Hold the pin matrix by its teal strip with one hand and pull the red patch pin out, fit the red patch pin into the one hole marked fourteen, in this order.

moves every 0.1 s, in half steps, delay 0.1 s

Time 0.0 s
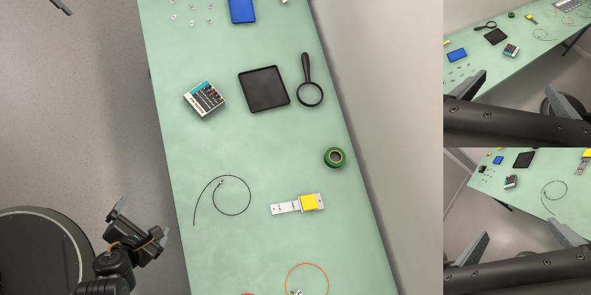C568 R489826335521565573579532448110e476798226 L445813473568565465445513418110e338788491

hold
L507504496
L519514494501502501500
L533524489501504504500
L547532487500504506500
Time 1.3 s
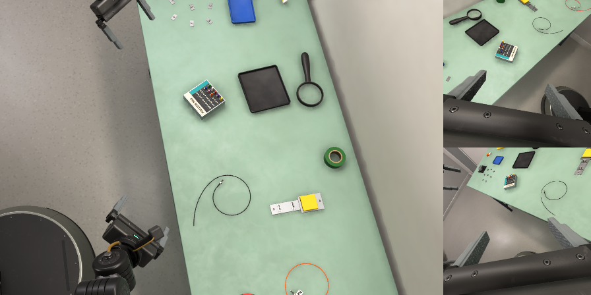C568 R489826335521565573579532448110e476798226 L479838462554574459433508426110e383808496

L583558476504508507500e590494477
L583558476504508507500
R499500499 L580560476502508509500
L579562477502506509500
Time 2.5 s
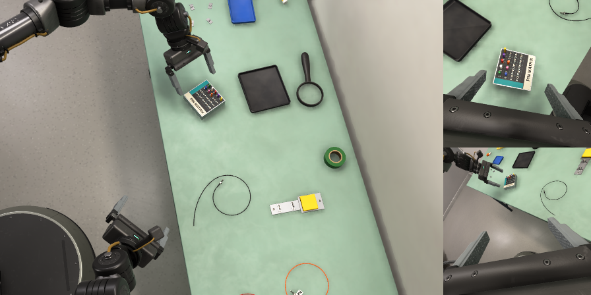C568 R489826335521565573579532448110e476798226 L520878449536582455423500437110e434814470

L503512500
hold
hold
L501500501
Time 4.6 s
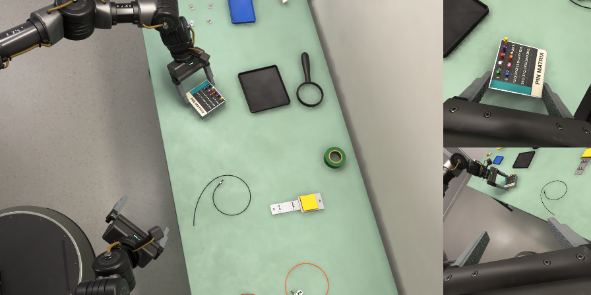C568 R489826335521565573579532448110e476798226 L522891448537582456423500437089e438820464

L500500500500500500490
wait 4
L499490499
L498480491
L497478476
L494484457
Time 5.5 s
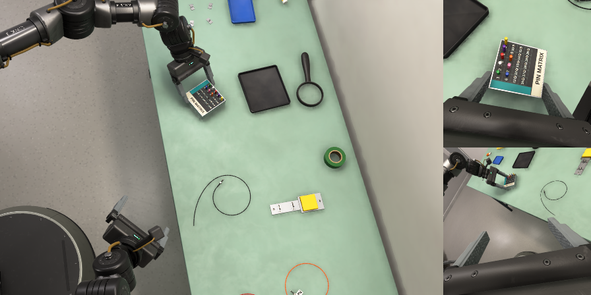C568 R489826335521565573579532448110e476798226 L522889447536582456423500436089e437820465

L490492439
L489496429
L488498422
L487498417
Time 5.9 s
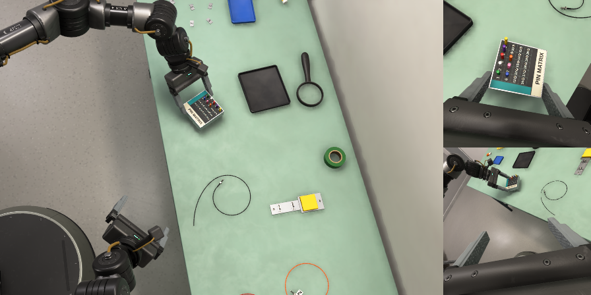C568 R489826335521565573579532448110e476798226 L520888436536582456423500436089e434823468

L487498417
L488498419
L488498427
L490502441
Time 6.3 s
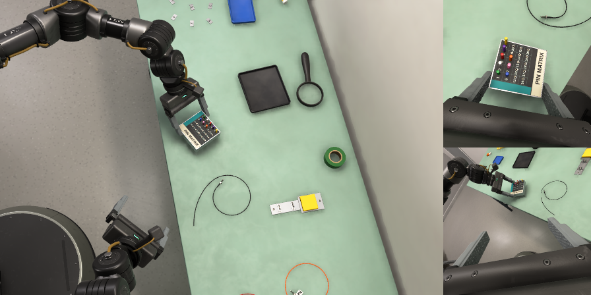C568 R489826335521565573579532448110e476798226 L518888418537582456423500436089e434827466

L493510460
L495516477
L498514491
L499508499
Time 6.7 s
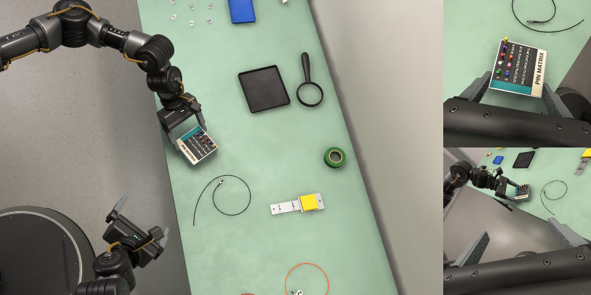C568 R489826335521565573579532448110e476798226 L516890409536582456423500436089e435830464

L500502500
L500500500500500500517
hold
hold
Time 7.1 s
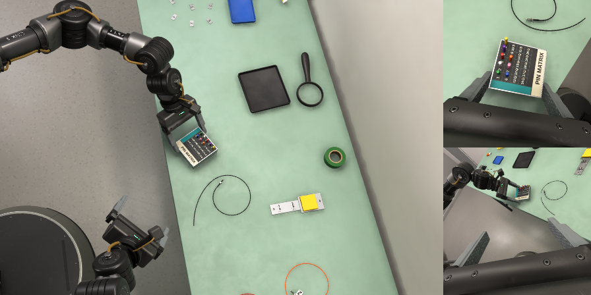C568 R489826335521565573579532448110e476798226 L516891408536582456423500436090e435830464

hold
hold
hold
R505506512499498499460 L500486500
R514512525499494496460 L500470500500498500500
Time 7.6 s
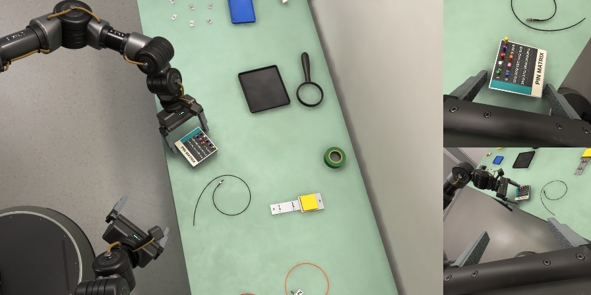C568 R489826335521565573579532448110e476798226 L516891409536582456423500437106e435830464

R522520539497492494460 L499458501499494499500
R529526552497490494500 L499458501499488499460
R536532567498486491500 L500468503497478497460
R543540577496484490460 L498480504497468494460
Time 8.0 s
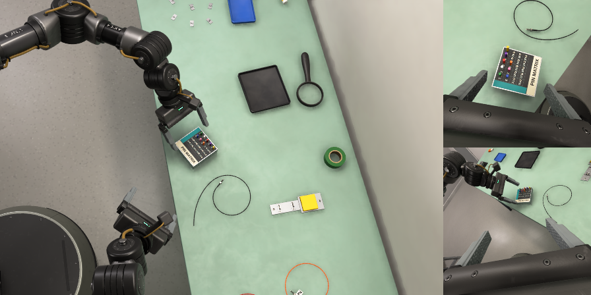C568 R494831344519566573584528453096e480801233 L516882409540581458427500431106e434827466

R547542582495484488460 L497492506497464494500
R547542584495484488460 L497494506496462496460
R546542583496484487460 L498496507496466496460
R546542580496484487465 L498498504496470496460
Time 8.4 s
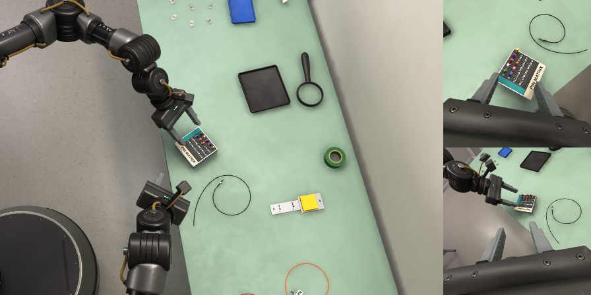C568 R504840362514567573591519464038e486806250 L516880410553579469448501414065e430830468

R548540580495484488500 L497500503497476497460
R548542583495484488500 L499498501499480496460
R546542583498484489500 L500500503500488497471
R544546579498484489500 L499500501500494500500
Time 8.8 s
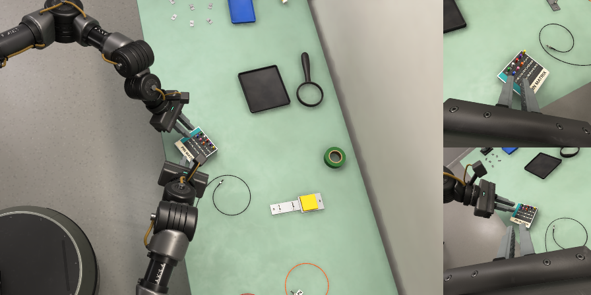C568 R514849379511569572596511475010e489809269 L515880411560577477463500407007e429832469

R543556574496486490500
R539562567496488490500
R534566555498490491500 L500500500
R526564544498492491500
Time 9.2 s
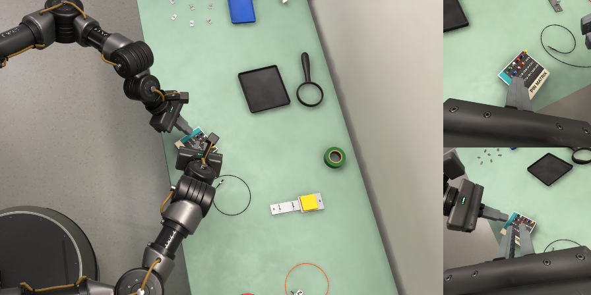C568 R523862395507570571599504486010e488811289 L515880411560577478465500406000e429833469

R518556529499494493500
R512546519
R507530510500498497500
R504516504
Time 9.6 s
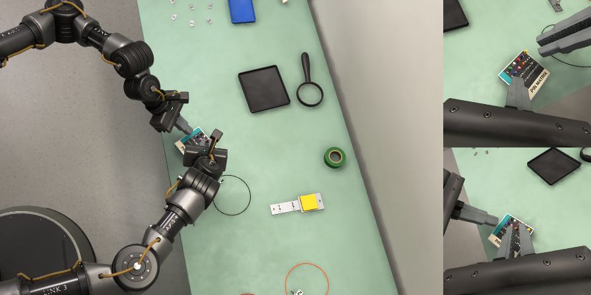C568 R527873401507571571599500490010e485815301 L515880411560577478465500406000e429833469

R503506503500500500500
hold
hold
hold
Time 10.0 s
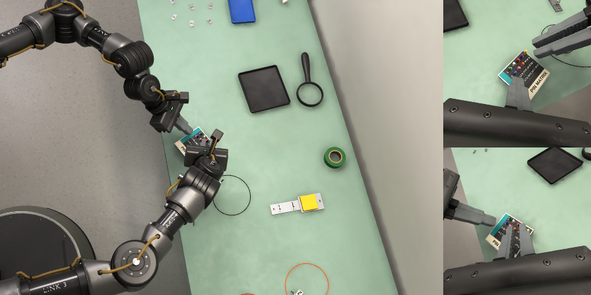C568 R527874401507571570600500490010e485816303 L515880411560577478465500406000e429833469

R500502503 L501506499
R500504508 L503514497
R499506514 L504522499
R502508517 L504524499499500499500
R502510523 L504520499
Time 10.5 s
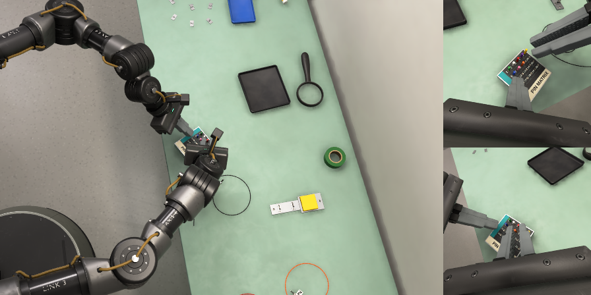C568 R527875403507571571600500490010e484816305 L516883411560577478465500406000e429834468

R502512523 L503514497
R502514520 L501508499
R502518517 L500510500
R501516510 L499512501
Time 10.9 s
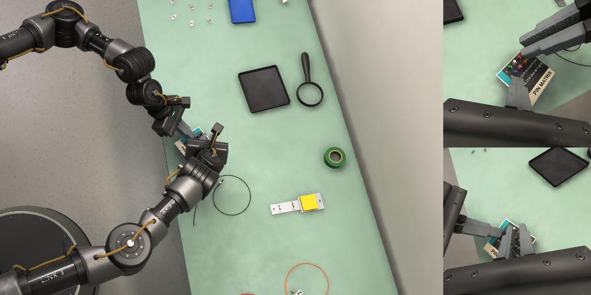C568 R528878407507571570600500490010e481817313 L516886410561576477465500406000e428836467

R500514506 L497516500
R501510501 L496522501
L496528501
R506504500 L496530501
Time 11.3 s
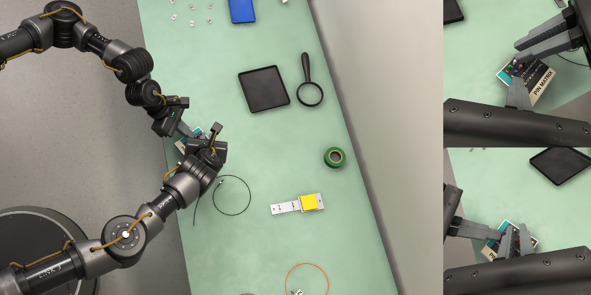C568 R527881409507571571600500490010e479818317 L517887410562575477465500406000e427837468

R504504502
hold
hold
hold
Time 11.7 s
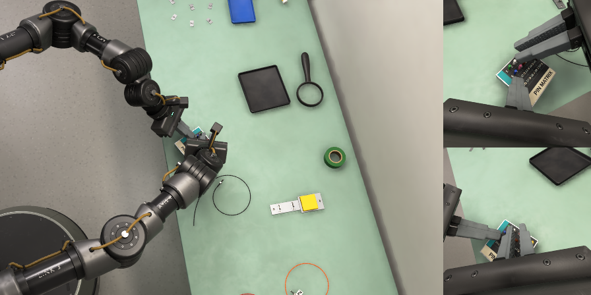C568 R527881409507571571600500490010e479818317 L516887410563574477465500406000e427838468

hold
R506504503
R507504502
hold
hold
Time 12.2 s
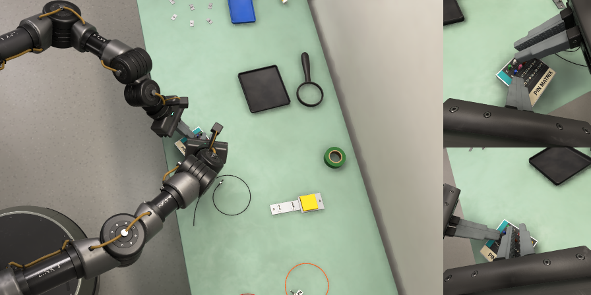C568 R528881409507571571600500490010e478818318 L516887410563574477465500406000e427838468

hold
R506506503500502500500
R505510506
R504512504
R503514503
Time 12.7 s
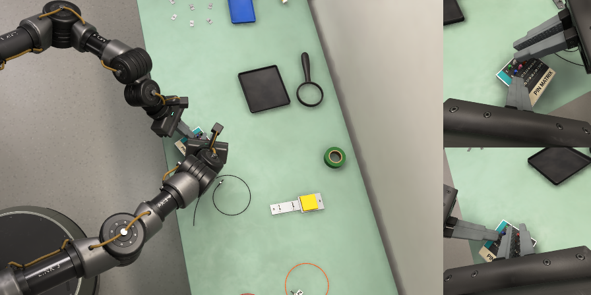C568 R528882409508570571599500489010e478819318 L516887410563574477465500406000e427838468

R504512502499500501500
R504510502
hold
hold
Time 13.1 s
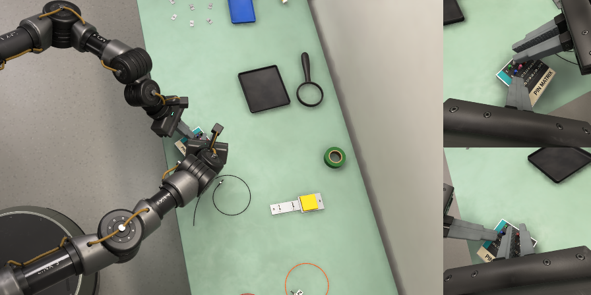C568 R528883409508571570599500489010e477819320 L516887410563574477465500406000e427838468

R501504501500500500490
hold
hold
hold
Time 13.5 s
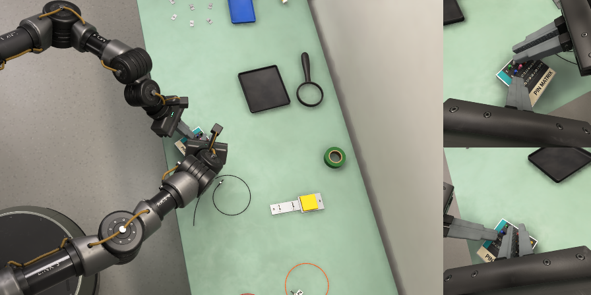C568 R528884409508571570599500489004e477819320 L516887410563574477465500406000e427838468

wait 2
R504500502
R504496502
R504492502
R504490502
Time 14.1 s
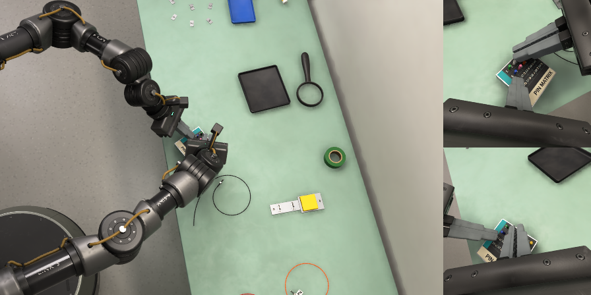C568 R528883409508571570599500489003e477819320 L516887410563574477465500406000e427838468

R504488502
R504488502
R504488502
R504484502
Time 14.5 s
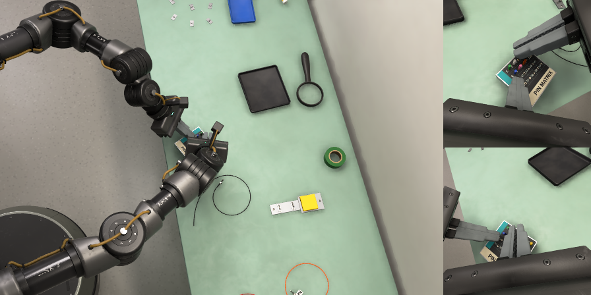C568 R528880409508571570599500489003e478818318 L516887410563574477465500406000e427838468

R504482502
R503478500
R503480500
R504482502
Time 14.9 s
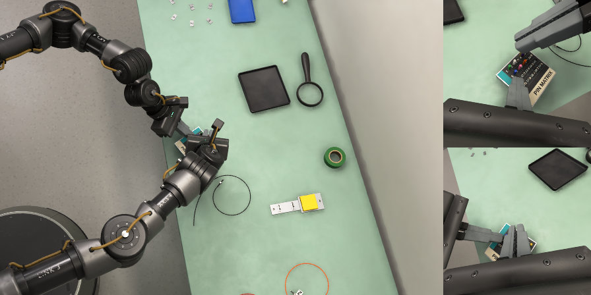C568 R528875409508571570599499489003e479815317 L516887410563574477465500406000e427838468

R503490503
R503496503
hold
hold
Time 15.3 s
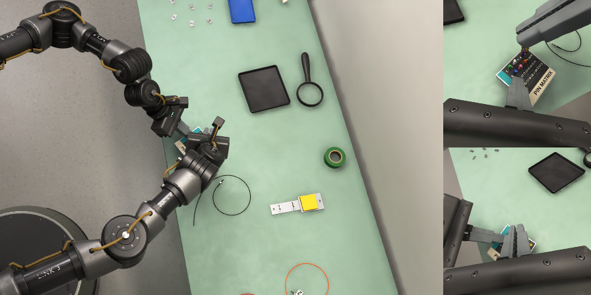C568 R528872409508571570599500489003e480813316 L516887410563574477465500406000e427838468

hold
hold
hold
R504506502
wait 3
R500504494
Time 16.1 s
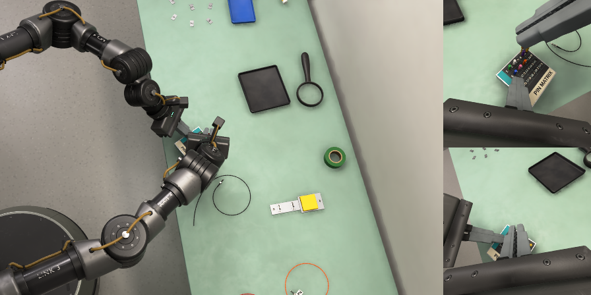C568 R528873409508571570599500490003e480813316 L516887410563574477465500406000e427838468

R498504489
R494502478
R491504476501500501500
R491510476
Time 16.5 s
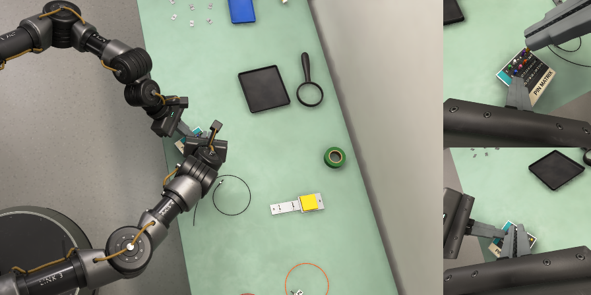C568 R527873406508571570599499489003e482814310 L516887410563574477465500406000e427838468

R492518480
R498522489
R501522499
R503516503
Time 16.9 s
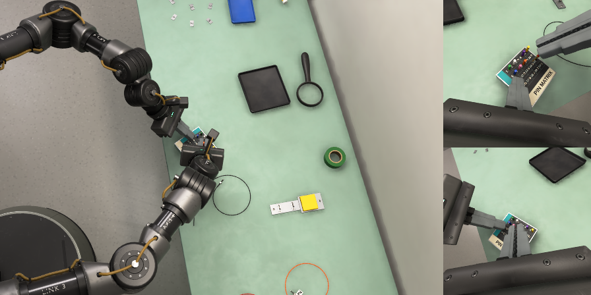C568 R525876402508570571599500489003e485817303 L516887410563574477465500406000e427838468

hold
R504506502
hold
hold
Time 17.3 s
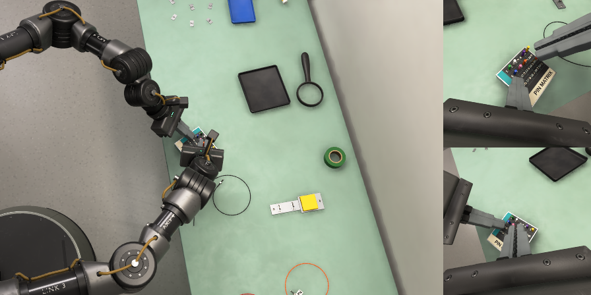C568 R525877402508570571599500489003e484818303 L516887410563574477465500406000e427838468

hold
R504502502497500500500
R504504502493500501500
R504506502487500501500
R503506503484500501500
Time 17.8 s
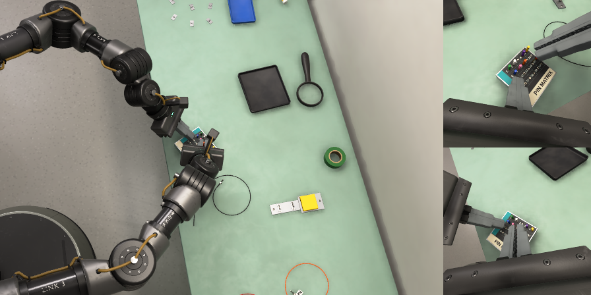C568 R525877402508573568599500489003e484817304 L516887410563574477465500406000e427838468

R503504503486500502500
R504504502489500502500
R504504502493500501500
hold
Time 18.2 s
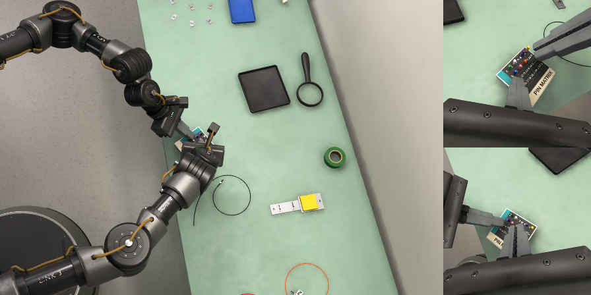C568 R525877402507578562599500490003e482813312 L516887410563574477465500406000e427838468

hold
hold
R503506500499500501500
R503508500
R504510502
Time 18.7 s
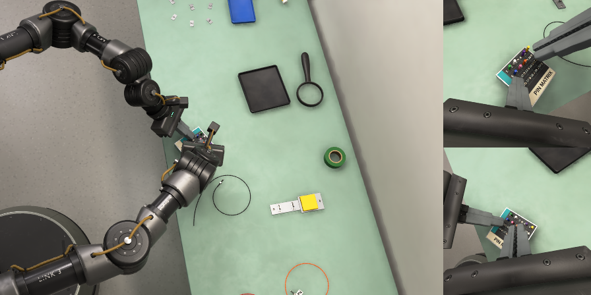C568 R525878402507579561599500489003e481813313 L516887410563574477465500406000e427838468

R504512502
R504512502
R503512500
R503510500
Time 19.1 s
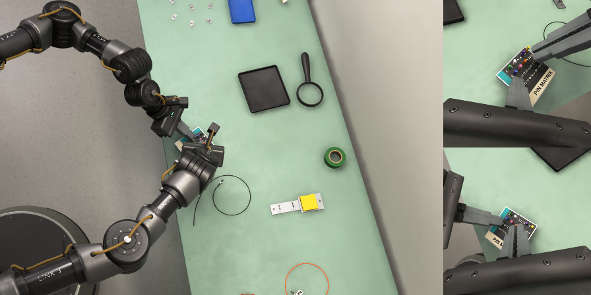C568 R525879402507579561599500490003e481813313 L516887410563574477465500406000e427838468

hold
hold
R504510502
R504516502
R504520502
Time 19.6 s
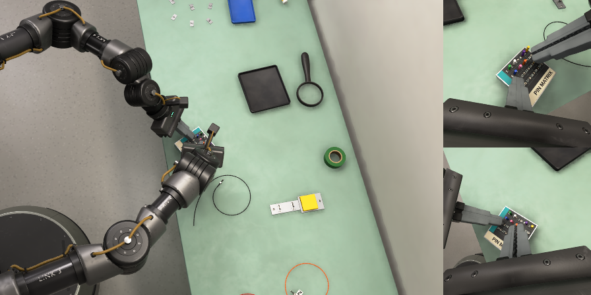C568 R525880402507579561599500490003e481814313 L516887410563574477465500406000e427838468

R504522502
R504520502
R503522500
R503522500
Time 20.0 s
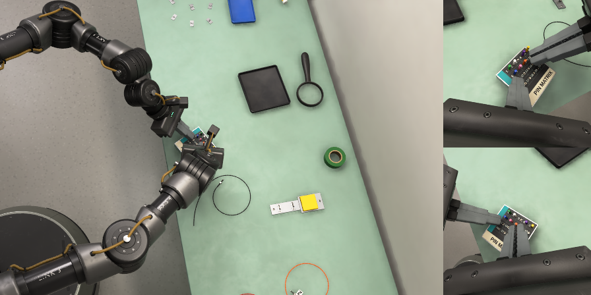C568 R525882402507579561599500490003e481815314 L516887410563574477465500406000e427838468

R504520502
hold
hold
R503510500
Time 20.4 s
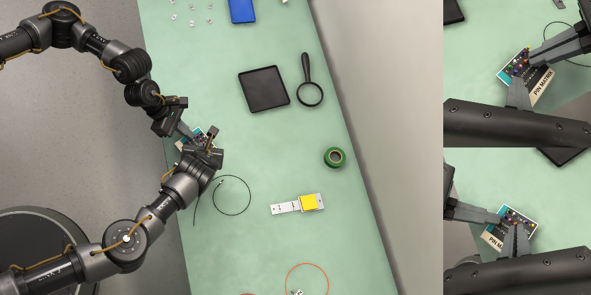C568 R525884402507579561599500490003e480816314 L516887410563574477465501406000e427838468

R503504500
hold
hold
R503502500
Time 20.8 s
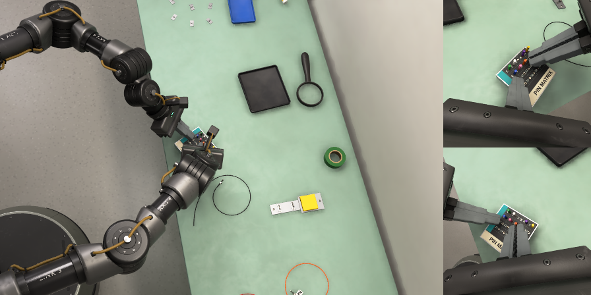C568 R525884402507579561599500490003e481816314 L516887410563574477465500406000e427838468

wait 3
R503502500499500501510
R503504500499500501507
hold
hold
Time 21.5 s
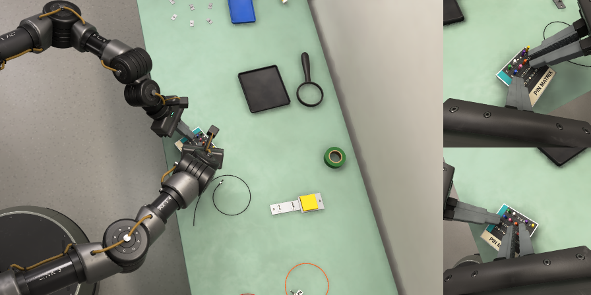C568 R525884402507579561599500489013e480816314 L516887410563574477465500406000e427838468

R504502502 L496528501
R504494502 L496518501
R504482502500500500540 L496506501
R503468500500500500540 L496486501
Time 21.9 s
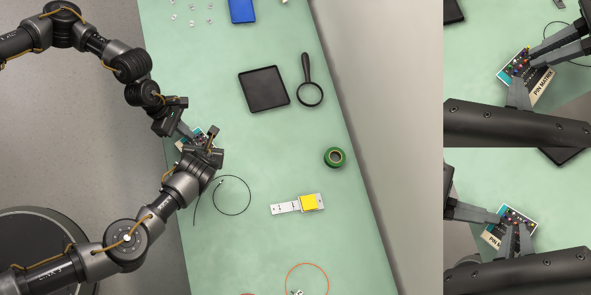C568 R525883402506579560599500490010e480815314 L516887410562575477465500406000e427838468

R499458496500500500540 L497468500501504504540
R495450480500500500540 L499466499501514504540
R495446462500500500535 L497480497503524503540
R495446447 L500490497504528504540
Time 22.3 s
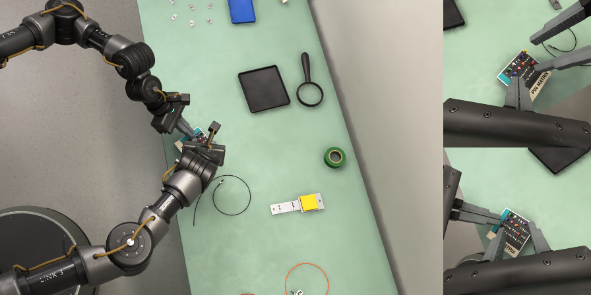C568 R525875401507580560599500489049e483810309 L516882411559577475461500408008e429833468

R496446442 L500494497503532506540
R494452446 L499496496503532506540
R492458453 L496498498504532504540
R495466462 L496500498503530503540
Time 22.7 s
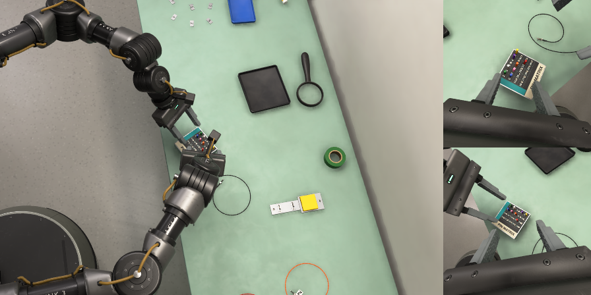C568 R524863389507579560599500489070e488805294 L516880410549579464441500419065e431829468

R497472470 L497500500503526503530
R498480477 L499500499503520503500
R498488486 L500498500501514501500
L500500500500510503500
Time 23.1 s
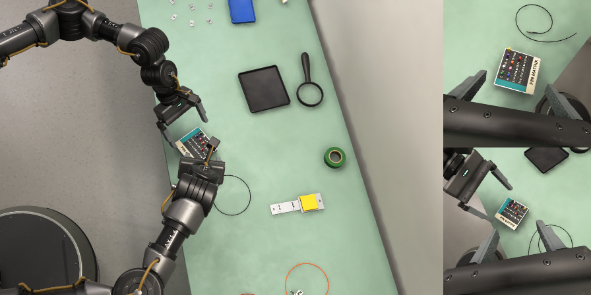C568 R523857382507579560599500489070e489802286 L515880410540581457427501432110e433826467

L500500500500506503500
L500500500500504500500
hold
hold
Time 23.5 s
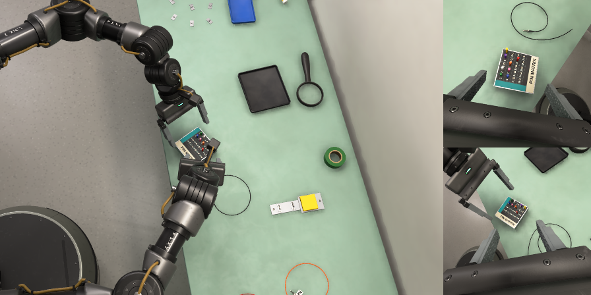C568 R523856381507579560599500489070e489801285 L515880410537582455423500436110e435825466

hold
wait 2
R497498497
R496496498
hold
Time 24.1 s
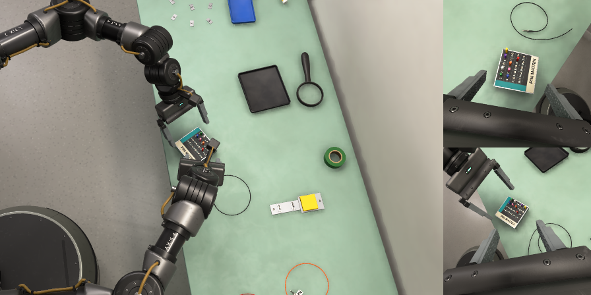C568 R523856381506580560599500489070e489801285 L515880410537581455423500436110e435825466

hold
hold
L500510500501500501500
L501520499
L502532496
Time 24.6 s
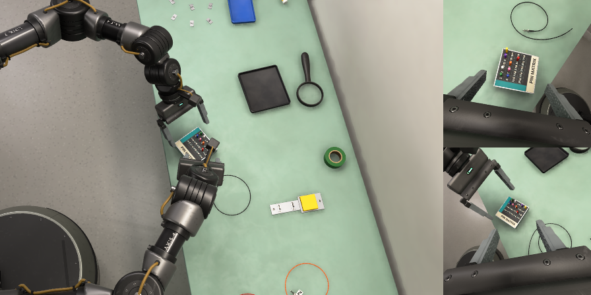C568 R523856381506579560599500489070e489801285 L515881410536582455423500436110e435825466

L502538496
L502538496
L502530496
L500520497
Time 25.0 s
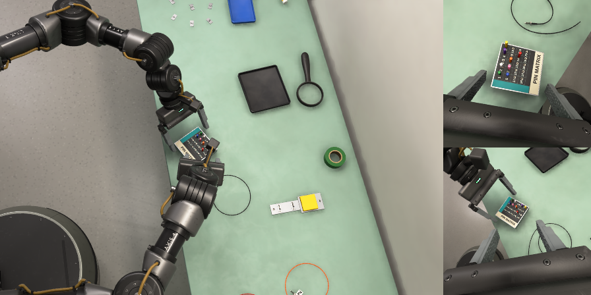C568 R523856381506579560599500489070e489801285 L516888409536582456423500436110e435829464

L501512499
hold
hold
L500498500501500499460
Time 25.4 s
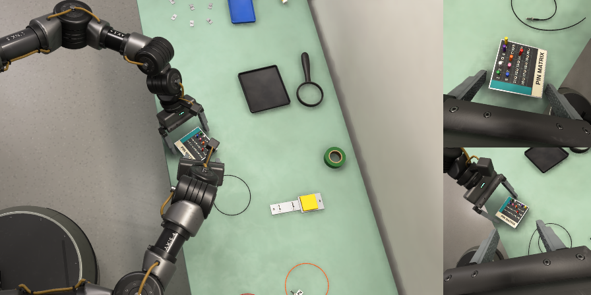C568 R523856381506579560599500489070e489801285 L516891408536582456423500436110e435831464

L500498500500500500460
L500500500500498500460
L499500499500500500460
L499500499500500500490
